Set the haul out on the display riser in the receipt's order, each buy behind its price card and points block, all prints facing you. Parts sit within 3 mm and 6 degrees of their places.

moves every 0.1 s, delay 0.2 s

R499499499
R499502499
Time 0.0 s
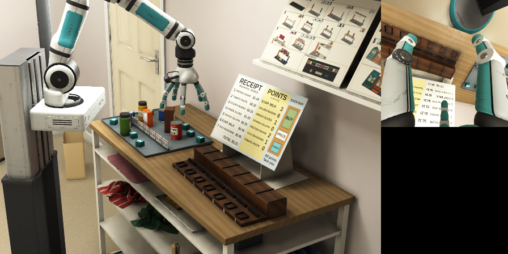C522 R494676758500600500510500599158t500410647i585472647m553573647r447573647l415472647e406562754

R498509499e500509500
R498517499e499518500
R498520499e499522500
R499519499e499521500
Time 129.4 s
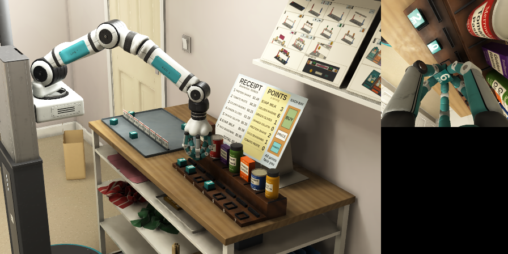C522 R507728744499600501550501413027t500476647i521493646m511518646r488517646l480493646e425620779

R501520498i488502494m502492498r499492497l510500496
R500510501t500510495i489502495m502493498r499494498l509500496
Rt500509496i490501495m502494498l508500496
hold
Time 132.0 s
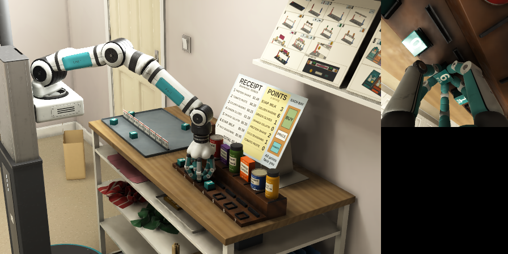C522 R508744741499600502547503412029t500476647i521492646m511518646r488518646l479493646e429630776

Rt500506497i493501497m501496498r500495498l506501497
R498501501t500499500i500500501m500501500r500500501l500500501
Ri501500500r499501500l499500500
R498500501t500499500m501501500r499501500
R498499501i501499499l499499499
R498497501t500499500i501499500m502501500r499501500l499499500
R499493501t500495500i505498500m504504500r496505500l495498500
R499485501t500494499i506498500m505505500r495505500l494498500
R497480505500499500500t500496499i505499500
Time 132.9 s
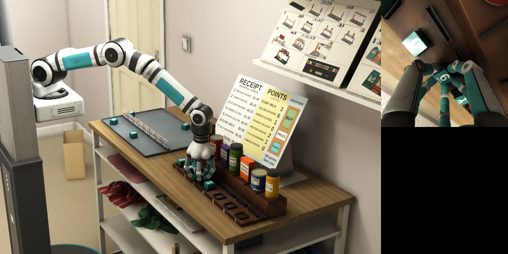C522 R508744742498600502547503412032t500474647i523492646m513520646r488519646l477493646e428629777

R494478511500496500500t500499500m503502501
R490480520500493501500t500501500
R486483529500490501500
R481487540500486501500
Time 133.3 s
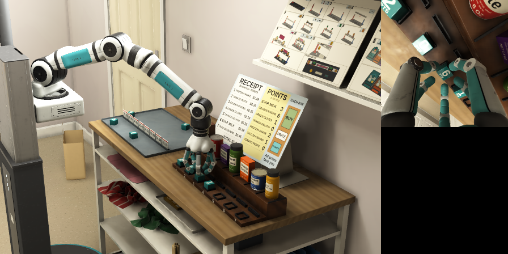C522 R507736745498600502550503414044t500469647i528491646m517524646r483524646l472491646e426621780

R478490549499483501500
R475493554499481502500
R474495556500480502500
R474496557501480502500
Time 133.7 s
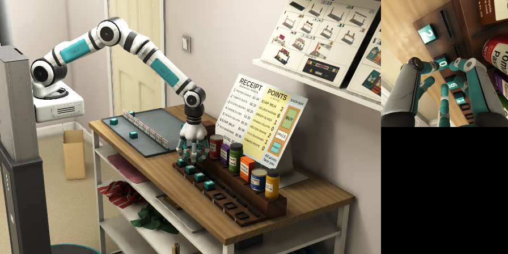C522 R498731764497600500568502427044t500470647i528491646m518524647r483524646l471491646e421607790

R474497558501480503500
R473498558501479503500
R473498558501479502500
R474498558501480502500
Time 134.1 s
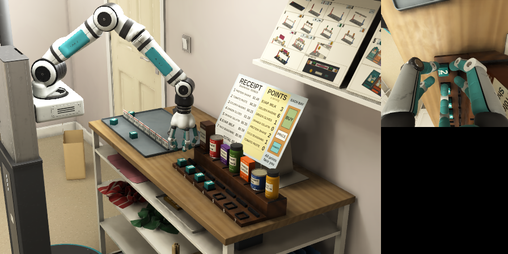C522 R487730789493600499587505452044t500470647i528491646m518524647r483524646l471491646e416597803

R474499557501480503500
R474500557501480503500
R474500557501480503500
R474501557502480503500
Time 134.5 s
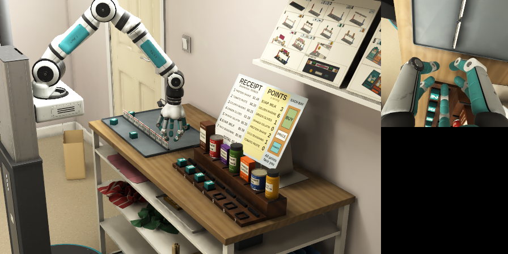C522 R475730814491600497598509482044t500470647i528491646m518524647r483524646l471491646e411592815

R474501557502480503500
R474501557502480503500
R474501557502480503500
R475501557503480503500
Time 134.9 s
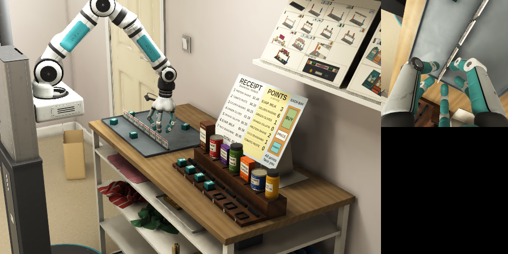C522 R464731840488599494598513513044t500470647i528491646m518524647r483524646l471491646e407590828

R475501557503480503500
R475501557502480503500
R474501557503480504500
R474502557503480504500
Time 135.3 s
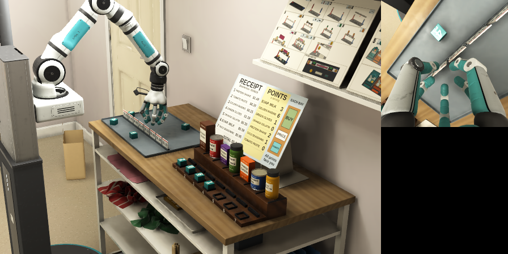C522 R452731865486599493589516543044t500470647i528491646m518524647r483524646l471491646e403591841

R475502556503480503500
R475502556503480504500
R475501556503480504500
R476502555504481504500
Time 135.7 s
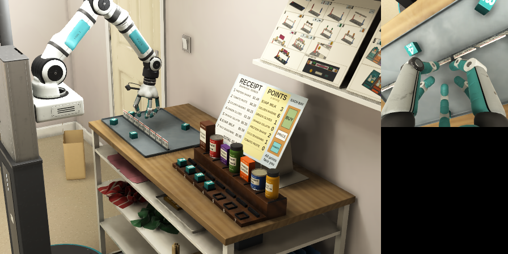C522 R441732891483598491571519568044t500470647i528491646m518524647r483524646l471491646e399596854

R477503552504482504500
R479503546503484503500
R481503540503486503500
R484503534503488503500
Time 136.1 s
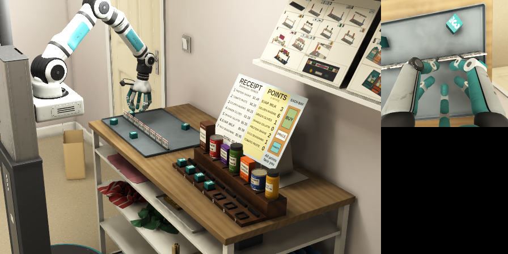C522 R430734915480597489547519586044t500470647i528491646m518524647r483524646l471491646e395603866

R488504527502490502500
R491505519502493501500
R494507512502496501500
R497505506501498501500
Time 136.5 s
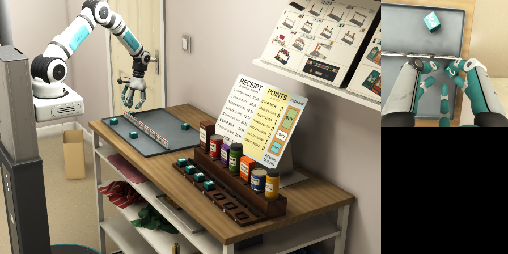C522 R423736930479597488530518594044t500470647i528491646m518524647r483524646l471491646e393609873

hold
hold
R500499498
hold
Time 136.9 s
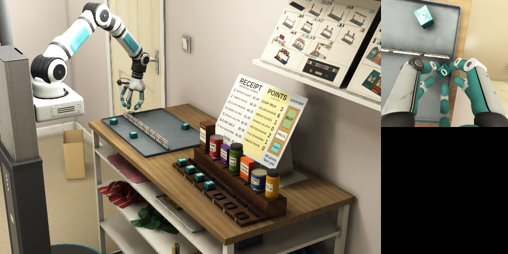C522 R422738932478597488528518594044t500470647i528491646m518524647r483524646l471491646e393611874

hold
hold
R500499497
hold
hold
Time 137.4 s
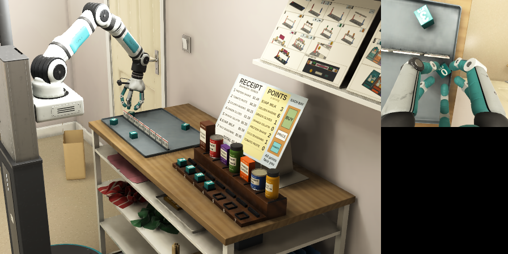C522 R422738932478597488528518594044t500470647i528491646m518524647r483524646l471491646e393611874

hold
R499504499
R499509499501500499500
R500512499
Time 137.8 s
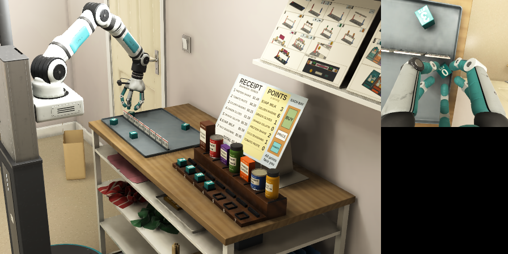C522 R422739932478597488528517594044t500470647i528491646m518524647r483524646l471491646e393611874

R500513498
R500512498
R499509499
R499504499
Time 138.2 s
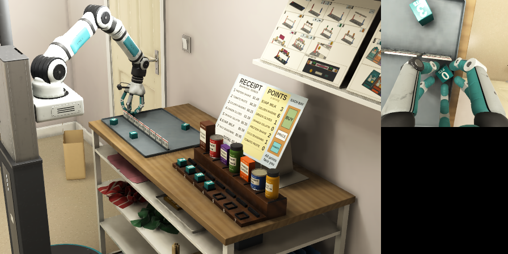C522 R422745932479597489528517595044t500470647i528491646m518524647r483524646l471491646e394614876

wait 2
Rt500502500i499501500m499499500r500499500l501500500
Rt500505500i496502500m497496500r502497500l504501500
hold
Rt500505500i496501500m497496500r502497500l504501500
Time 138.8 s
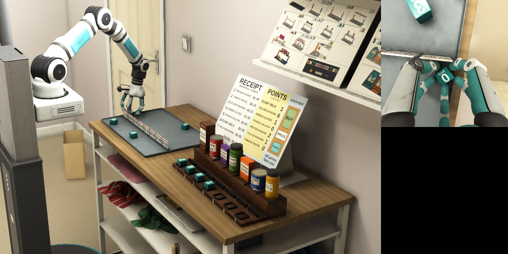C522 R422746932479597489528517595042t500471646i528491646m517524647r483524646l472491646e394615876

Rt500505500i495501500m497496500r502497500l504502500
Rt500505500m497496500r502497500l504502500
Rt500499500i495501500m499500500r503497500l504502500
Rt500499499i500500499m500500499r500501500l505501500
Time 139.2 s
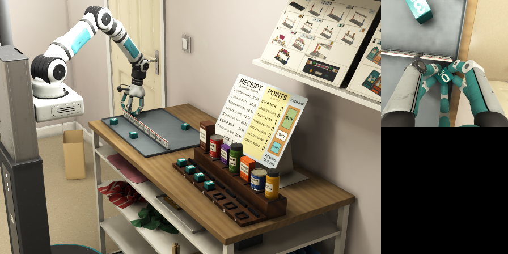C522 R422746932479597489528517595033t500476647i523492647m514520647r485521646l476492646e394615876

Rl505501500
Rt500505498i495502498m497495498r502496498l503501498
Rt500509497i490503496m494491496r505492496l507502496
Ri489503496m493490496r506491496l508502495
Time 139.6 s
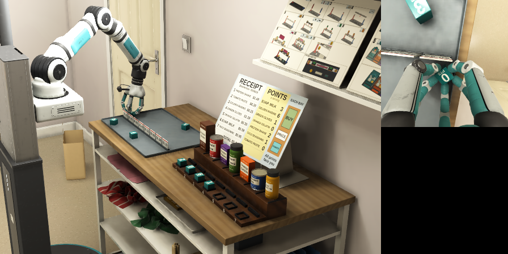C522 R422746932479597489528517595034t500475646i524493647m514520647r486521646l480494647e394615876

R500498498
R500491497m496491496r503493497
R501482495
R504473489500501500500t500508497r501494498
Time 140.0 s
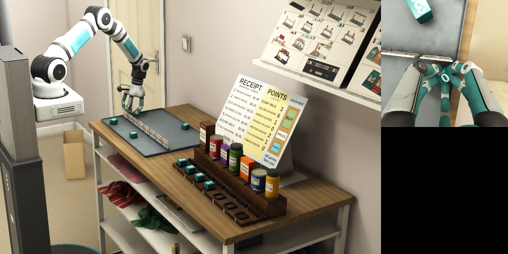C522 R422745931479597489528517595029t500477647i522493646m511519646r488519646l480494646e394614876

R507468481500502500500
R512465470500504500500
R516464460500505500500
R519465452500506500500i490502495m498490496r501493497
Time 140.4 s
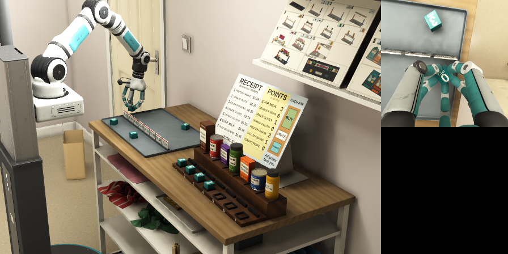C522 R426732924479597490531516594029t500477647i522493646m511519646r488519646l480494646e393603868

R521468448500507500500t500509496i488502495m498489495r502492497l510502495
R522472445499508500500t500510495i487503494m497488494r502491496
R522474443499508500500t500511495r502490496l511503494
R522477443500507499500
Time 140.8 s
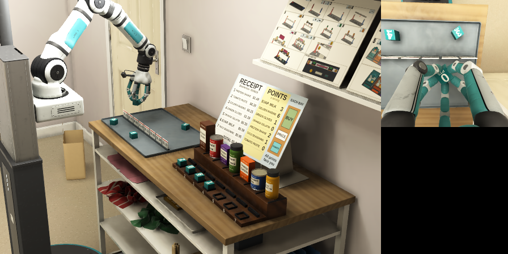C522 R435718902478597493541516590028t500477647i522493646m511518646r488518646l480494646e393591852

R523479442500507499500
R524481442499508500500m497488495l511503495
R523483443499508500500
R521486447499507500500
